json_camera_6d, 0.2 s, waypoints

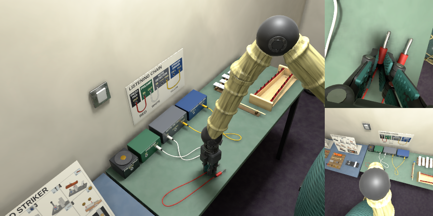R 221 281 1319, 9 73 68, 56 53 -64, 13. Camera 1133, -9 -74 -67
{"arm": {"position": [0.221, 0.281, 1.319], "rotation": [0.826, -0.432, 0.363, 0.557, 0.526, -0.642], "gripper": 0.013}}

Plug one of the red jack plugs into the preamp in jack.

{"arm": {"position": [0.218, 0.269, 1.307], "rotation": [0.804, -0.412, 0.429, 0.594, 0.528, -0.607], "gripper": 0.000}}
